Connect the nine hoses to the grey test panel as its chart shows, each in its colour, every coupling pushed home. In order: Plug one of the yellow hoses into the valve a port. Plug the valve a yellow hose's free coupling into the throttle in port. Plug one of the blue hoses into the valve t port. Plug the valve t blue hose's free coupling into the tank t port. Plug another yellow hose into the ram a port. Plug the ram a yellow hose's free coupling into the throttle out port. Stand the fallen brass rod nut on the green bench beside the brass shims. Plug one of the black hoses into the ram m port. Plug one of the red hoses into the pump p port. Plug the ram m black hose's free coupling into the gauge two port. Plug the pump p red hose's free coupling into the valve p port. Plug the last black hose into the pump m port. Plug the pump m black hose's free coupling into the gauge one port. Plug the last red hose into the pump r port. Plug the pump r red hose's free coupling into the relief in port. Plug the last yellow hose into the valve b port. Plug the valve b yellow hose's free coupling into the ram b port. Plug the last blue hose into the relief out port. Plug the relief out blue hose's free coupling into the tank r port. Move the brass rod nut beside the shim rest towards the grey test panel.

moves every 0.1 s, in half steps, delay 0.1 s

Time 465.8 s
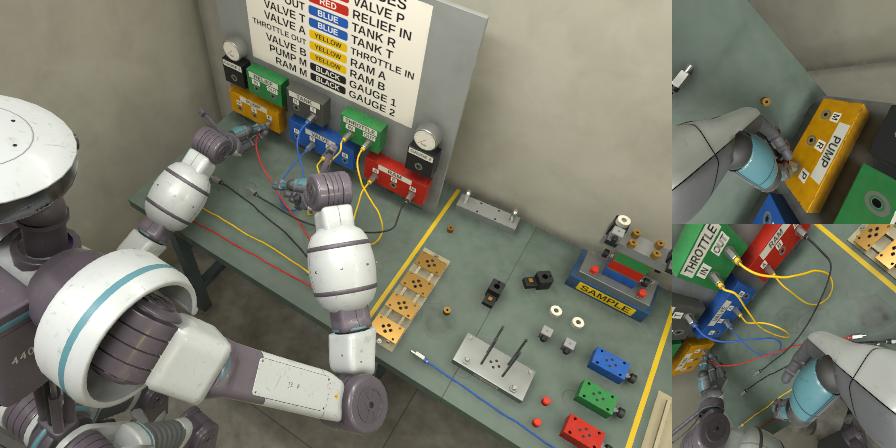C554 R471761468419535547547587517016t522533653i523583655m509554593e513772337 L446791557573510568535409477000t523449651i534425654m509436652e359803426

L506500509502500502500t501483493i498511496
L508502509508500509500
L509502509513500518500
L510502511516500522500
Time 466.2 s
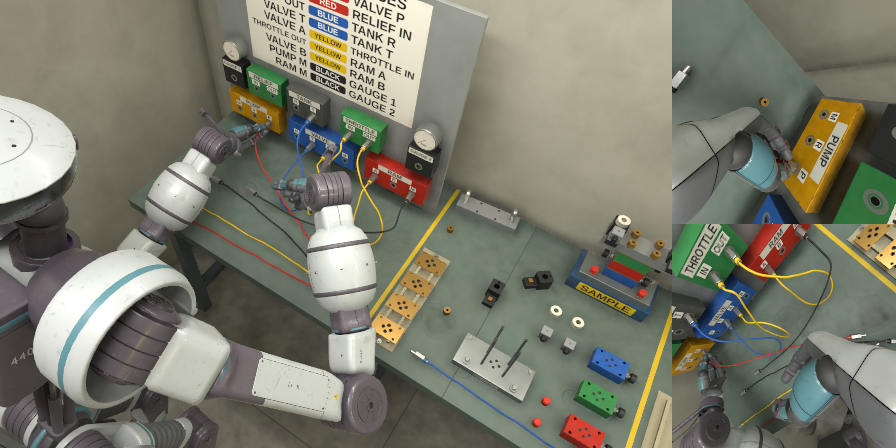C554 R471761468419535547547587517016t522533653i523583655m509554593e513772337 L446790558572511568537411475000t522447650i533425654m508438652e359803427

L510502511513500520500t502485494i498512496e496496515
L508502513503500504500
L508504515490500485500
L509504517482500475500t502485494i498511497m500505498
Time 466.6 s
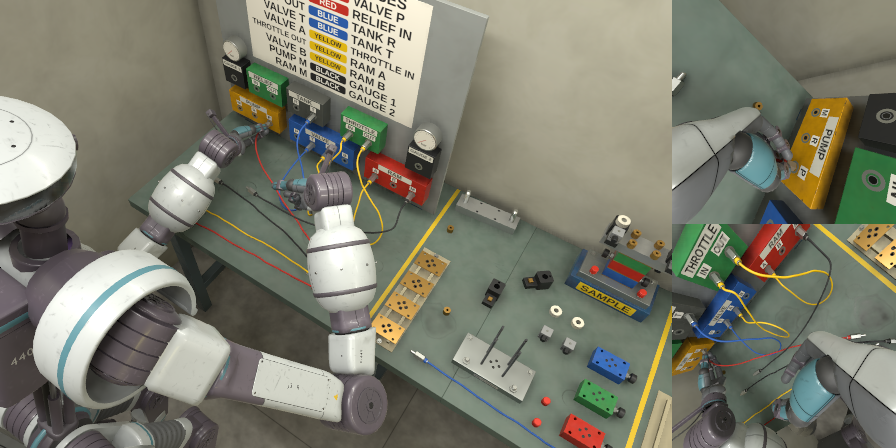C554 R471760468419535547547587517016t522533653i523583655m509554593e513772337 L447790558571514569546417469000t522446650i534425654m508439651e358802428

L509504517481500473500
L506504515482500475500e507496507
L508504515485502480500
L509502517497502496500t502490497i498508498m500503499
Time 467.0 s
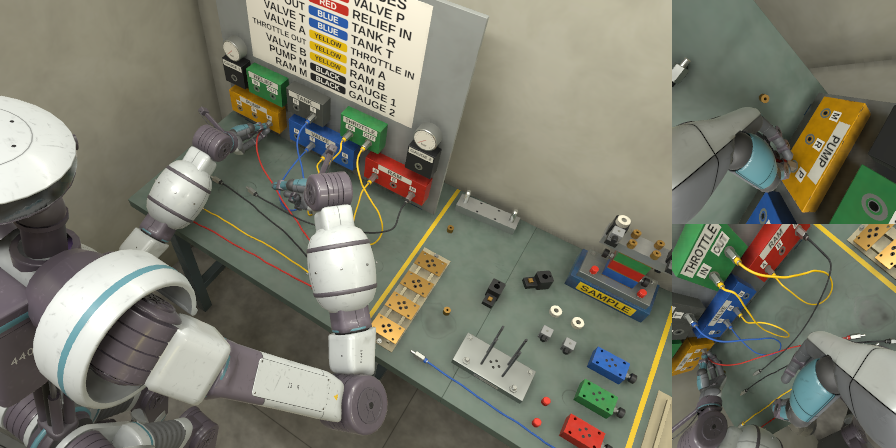C554 R471761468419535547547587517016t522533653i523583655m509554593e513772337 L447790559573509568530407480000t521446650i534425654m508438652e360802427

L511502517512500514500t502494499i499505499m501501500
L513502518518500525500t502499500i499503499m501499500
L513502520518500523500t501502501i499502499m501497501
L514502522505500507500
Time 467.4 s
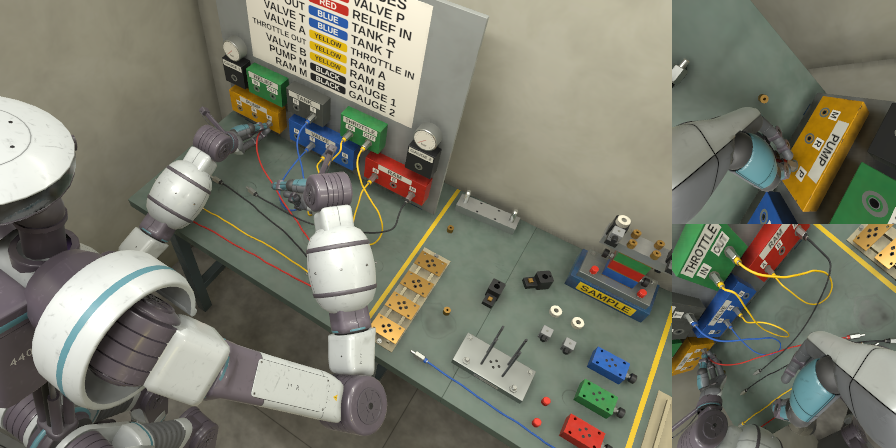C554 R471760467419535547547587517016t522533653i523583655m509554593e513772337 L448790559573511568536410476000t522447651i534424655m508439652e360802428

L512502522494500491500e507494517
L509500521492500487500t500495499i499504500m501496504
Lt500494498i499504499m501495504
Lt500493498i499505499m501495504
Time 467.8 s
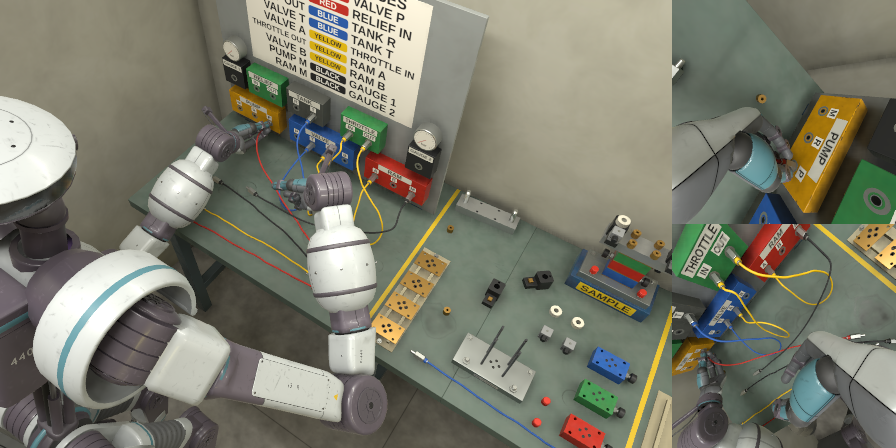C554 R471760468419535547547587517016t522533653i523583655m509554593e513772337 L448791559573511568535409477000t522452653i534424654m508442649e360802429

Lt500492498m501496504
L509498517t500491497
L506498513
L501498508t500489496i498506498m501497503
L498500502
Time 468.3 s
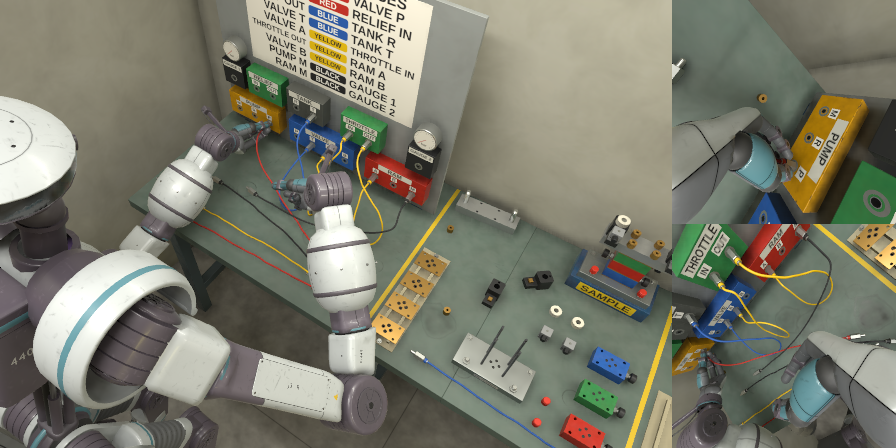C554 R471760468419535547547587517016t522533653i523583655m509554593e513772337 L448791559573511567535409477000t522451652i534424655m508442649e360802429

L496500499t500488496i498508498m500498502
L496500499
Lt501486495i498510497m500499501
Lt501485495m500501500
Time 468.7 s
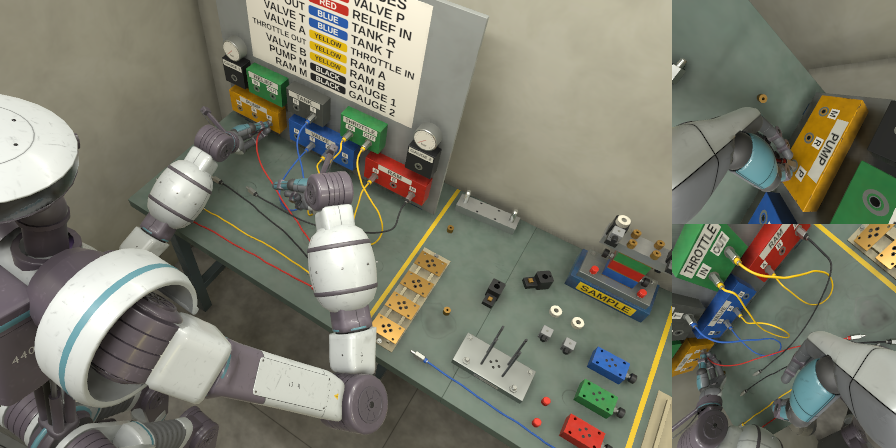C554 R471761468419535547547587517016t522533653i523583655m509554593e513772337 L448791559573510568534409477000t523450652i534423655m508441651e360802428

hold
Li498511497
L496502499500500502500t500492496i499507497m501495501
Lt499506500i499499499m501484503
Lt499516501i499494500m501477504
Lt499518502i499494500m501477505
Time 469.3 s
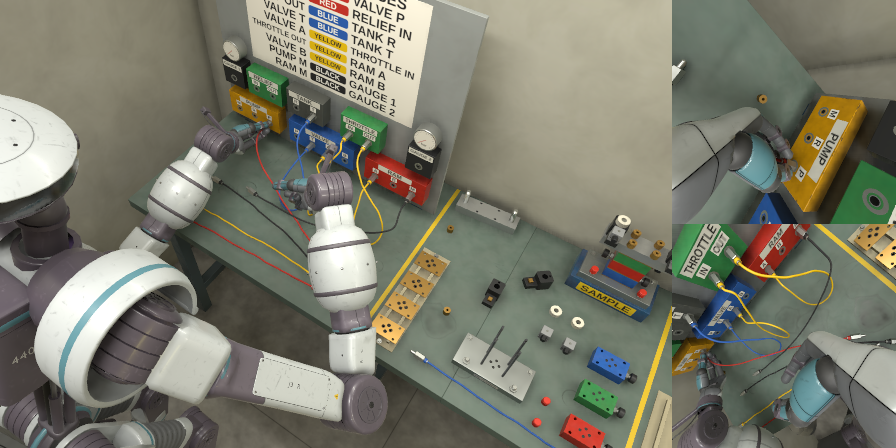C554 R471761468419535547547587517016t522533653i523583655m509554593e513772337 L448790559573510568535409476002t522452652i534422655m508437650e360802428

L498502502t499512501i499495500m501477505
L498500502i500498500m500492501
L481494497t500501500m500500499
L460486490i500501500m500504499
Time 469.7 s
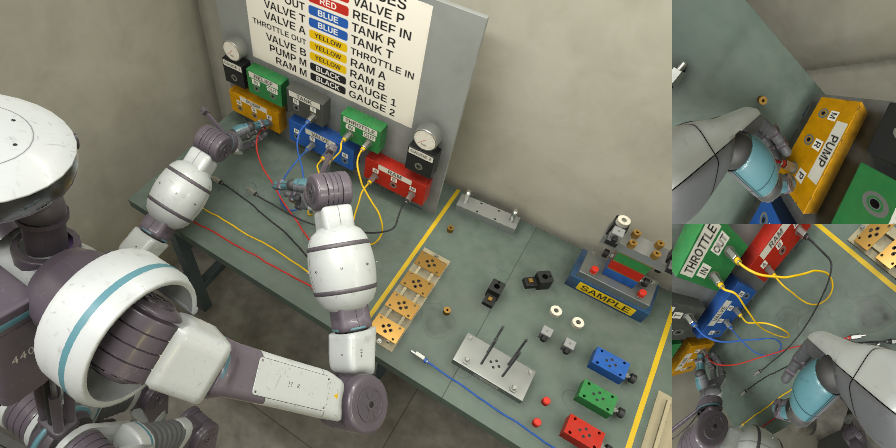C554 R471761468419535547547587517016t522533653i523583655m509554593e513772337 L447791559573511568535409477032t521467653i533416655m509413655e360802428

L438478480500508500500e441510495
L425472472500516502500e413510502
L423470462499524504500e396506507
L427470451499532506500e386500510
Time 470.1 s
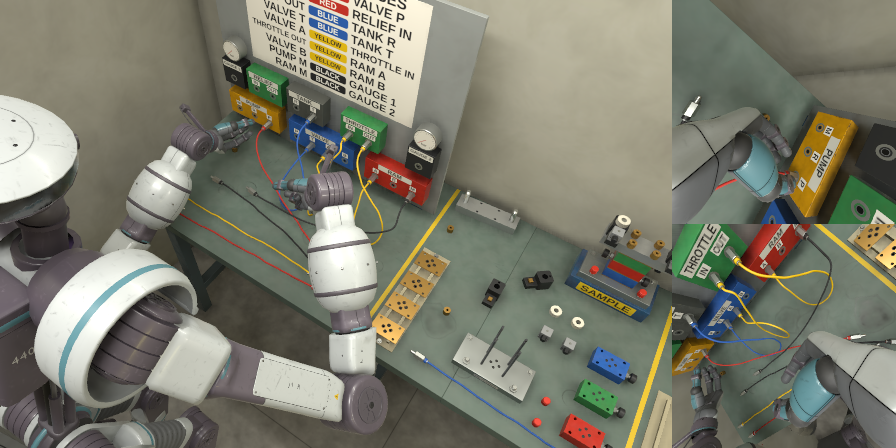C554 R471761468419535547547587517016t522533653i523583655m509554593e513772337 L434786553577512562534410475030t521467653i533417655m509417654e348804426

L431470446499538508500e383494513
L431470446499538508500e383488515
L434468442499536506500e388484510
L437468433499534506500e397484500
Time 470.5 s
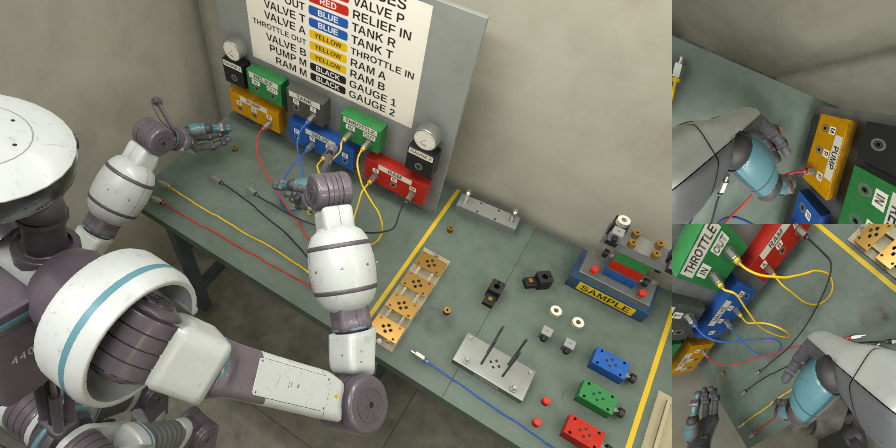C554 R471761468419535547547587517016t522533653i523583655m509554593e513771337 L421780543588516544532411468030t521467653i533417655m509417654e325803428

L447468421499526504500e415488485
L460468413500518502500e434494470
L473468405e454498455
L480470402500504500500e467502447
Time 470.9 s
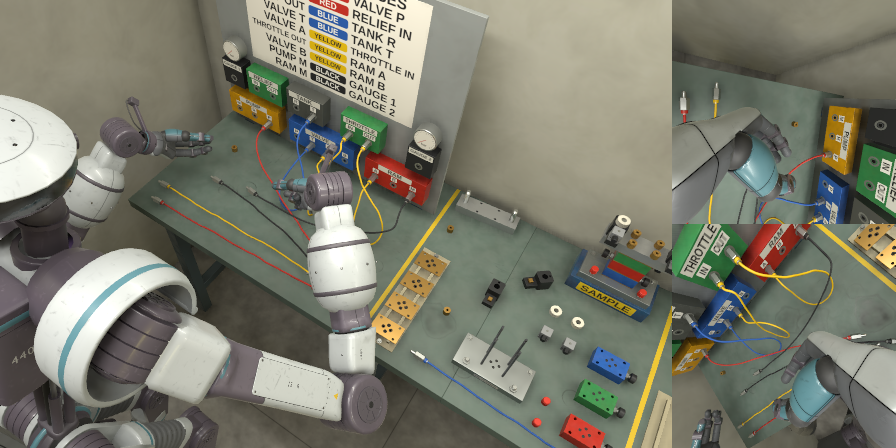C554 R471761468419535547547587517016t522533653i523583655m509554593e513772337 L409773523594519527529412463030t521467653i533417655m509417654e307801425

L482472404e475502445
L484476411e478502449
L489480431
L492488453
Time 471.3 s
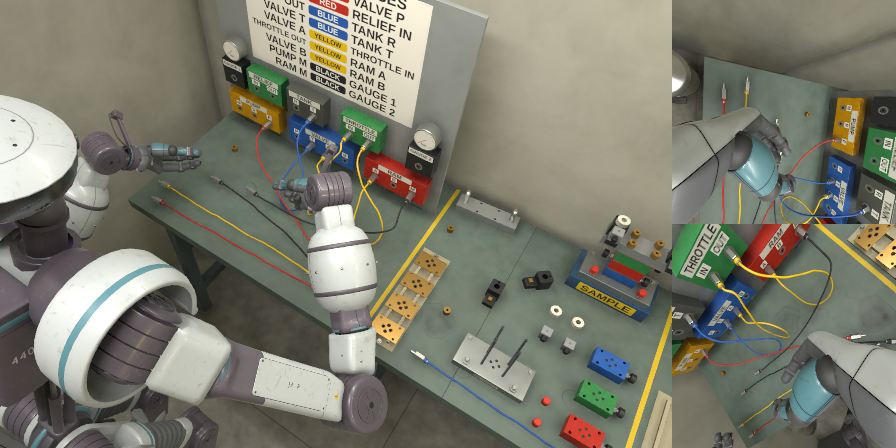C554 R471761468419535547547587517016t522533653i523583655m509554593e513772337 L406767504594519527529412462030t521467653i533417655m509417654e301802413

L496494476
hold
hold
L500500500
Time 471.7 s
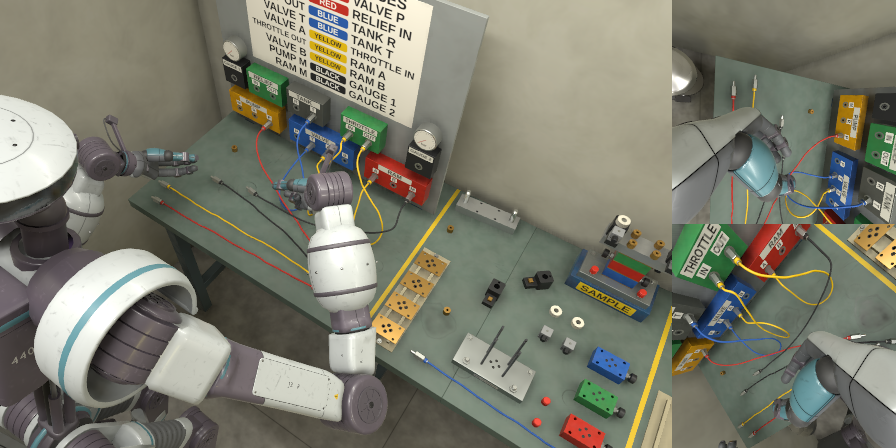C554 R471761468419535547547587517016t522533653i523583655m509554593e513772337 L405766499595519526528412462030t521467653i533417655m509417654e300802409

hold
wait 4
L500500498t500501500i500497500m500501500
Lt500511502i499486503m499509495
L500500500t500527502i496470502m498522474
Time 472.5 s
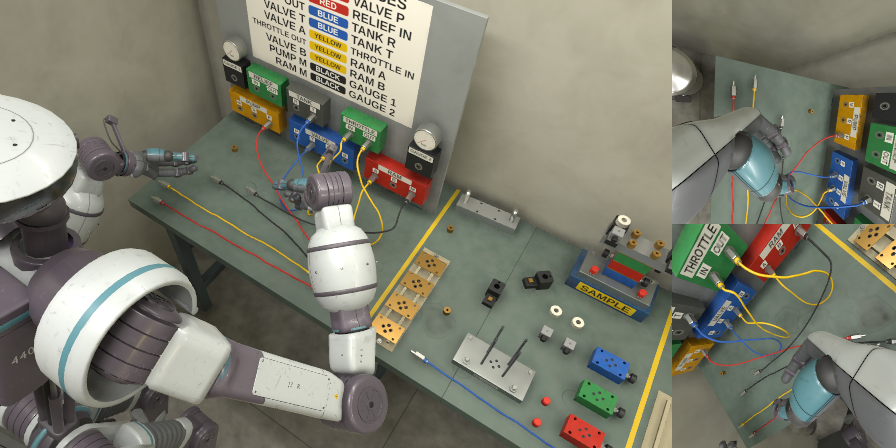C554 R471761468419535547547587517016t522533653i523583655m509554593e513772337 L405766499595519526528412462031t521468653i533415655m509418654e300802409

Lt500539499i492464499m499525455
Lt500535497i493469496m500515452
Li492483496m501506467
Lm501501486
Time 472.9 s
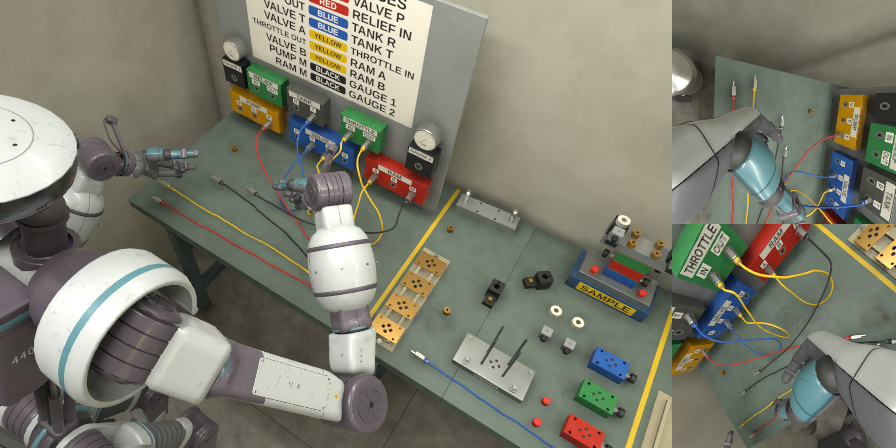C554 R471761468419535547547587517016t522533653i523583655m509554593e513772337 L405766499595519526528412462080t521509653i526374654m508444603e300802409

Lm501501494
hold
R505506495 L500500500503502504500t500493501i500503501
R518514483498498500500 L502500502507508507500t500489501i500506502
